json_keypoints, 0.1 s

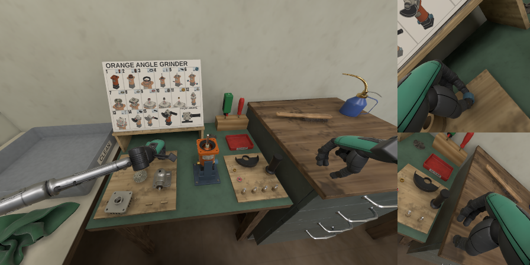R 377 -363 204, 0 0 -100, 100 3 0, 24, tips 15 27 125, 24 66 125, 6 66 126, -10 40 66, -22 39 59. L 578 170 21, 26 -1 -97, -97 4 -26, 0, tips 15 -37 124, 16 -57 125, 7 -44 65, -10 -41 58, -22 -41 52. Base. Head 0 31. Camera 153 0 518, 77 0 -64, 0 -100 0
{"right": {"points": [376.9, -363.6, 323.8, 355.6, -363.7, 203.7, 399.3, -362.5, 203.9], "thumb": [14.9, 27.2, 124.6], "index": [23.7, 66.2, 125.4], "middle": [6.5, 65.7, 125.6], "ring": [-9.7, 40.1, 65.8], "little": [-21.5, 39.2, 59.4]}, "left": {"points": [547.8, 171.1, 137.3, 568.7, 170.8, 18.8, 588.0, 170.1, 23.9], "thumb": [15.2, -37.1, 124.1], "index": [16.2, -57.1, 125.1], "middle": [6.5, -44.2, 65.0], "ring": [-10.4, -41.3, 57.6], "little": [-21.7, -41.2, 51.9]}, "base": [0.0, 0.0, 0.000], "head": [0.000, 0.549]}

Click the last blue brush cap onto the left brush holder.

{"right": {"points": [376.9, -363.6, 323.8, 355.7, -363.7, 203.7, 399.2, -362.5, 203.9], "thumb": [14.8, 27.3, 124.5], "index": [23.9, 66.2, 125.7], "middle": [6.5, 65.9, 125.7], "little": [-20.8, 39.0, 59.0]}, "left": {"points": [547.9, 171.1, 136.0, 568.6, 170.7, 17.4, 588.4, 170.0, 22.6], "thumb": [14.2, -37.1, 124.1], "index": [16.2, -56.1, 125.1], "middle": [6.4, -44.1, 65.2], "ring": [-10.1, -41.1, 57.9], "little": [-21.1, -40.4, 52.4]}}
